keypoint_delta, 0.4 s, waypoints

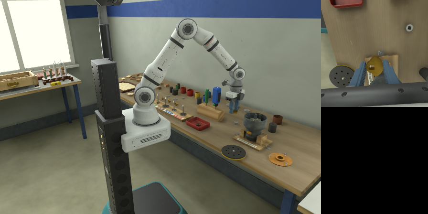R 408 563 1247, 0 100 0, 80 0 61, 35. Base. Camera 1484, -1 39 92, 100 4 0

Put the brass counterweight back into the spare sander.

R574457443529499520473500478 B500500500
